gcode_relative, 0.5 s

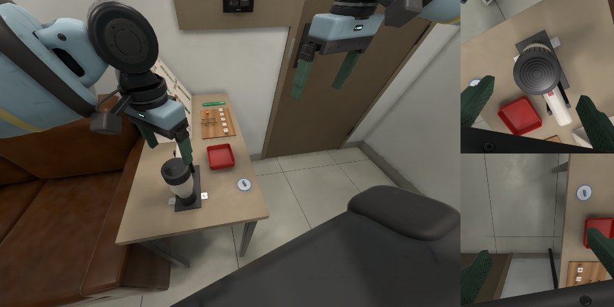R 434 -344 1109, 0 0 -100, 0 100 0, 110. L 479 0 1009, 0 1 -100, 79 61 1, 96. Base. Head -23 48. Camera 202 -31 1262, 62 -27 -74, -40 -92 0

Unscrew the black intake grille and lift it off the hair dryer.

T2 G91 G1 X-4.4 Y3.7 Z-56.3 A0.1 B0.0 C-0.1 S92.0
